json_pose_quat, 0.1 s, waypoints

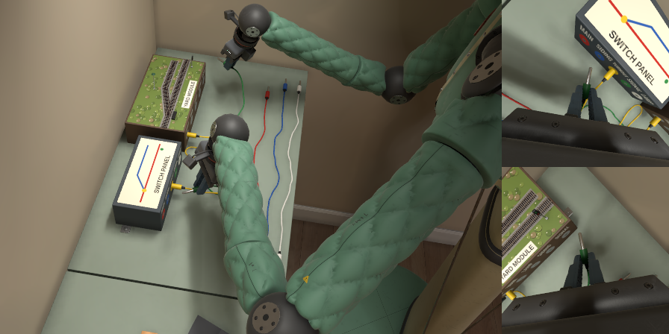R 774 -99 119, 35 -8 -94, -20 -98 0, 13. L 623 332 88, 26 18 -95, 76 -64 8, 13. Camera 211 1047 1174, 23 -60 -77, -89 -46 8
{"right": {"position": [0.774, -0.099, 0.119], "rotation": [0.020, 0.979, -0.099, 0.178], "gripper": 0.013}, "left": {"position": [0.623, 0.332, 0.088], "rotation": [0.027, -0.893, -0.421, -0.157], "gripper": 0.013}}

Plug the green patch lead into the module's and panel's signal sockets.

{"right": {"position": [0.777, -0.096, 0.082], "rotation": [-0.002, 0.981, 0.096, 0.170], "gripper": 0.000}, "left": {"position": [0.643, 0.287, 0.068], "rotation": [-0.009, -0.956, -0.247, -0.157], "gripper": 0.000}}
